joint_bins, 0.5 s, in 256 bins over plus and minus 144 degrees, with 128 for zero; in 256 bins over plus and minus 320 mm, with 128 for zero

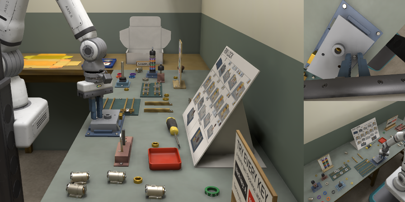R joints 109 17 135 0 28 32, -55 -341 49, 0 0 -100, -64 77 0, 13. Torso joints 438. Base. Camera -1219 -508 452, 96 -2 -29, -2 -100 0

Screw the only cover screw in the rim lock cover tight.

128 128 128 128 128 71 30 128 128 128 128
